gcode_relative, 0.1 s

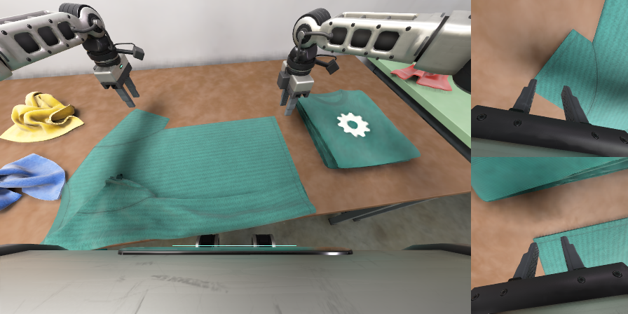R 524 -167 881, -2 0 -100, -99 -15 2, 39. L 566 353 881, -2 0 -100, -100 -7 2, 44. Base. Head 0 58. Camera 109 0 1232, 53 0 -85, 0 -100 0

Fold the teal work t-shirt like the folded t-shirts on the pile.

T1 G91 G1 X7.1 Y6.8 Z-8.9 A0.0 B0.3 C0.2 S39.4
T2 G91 G1 X6.4 Y9.5 Z-8.3 A-0.1 B0.2 C1.4 S43.8
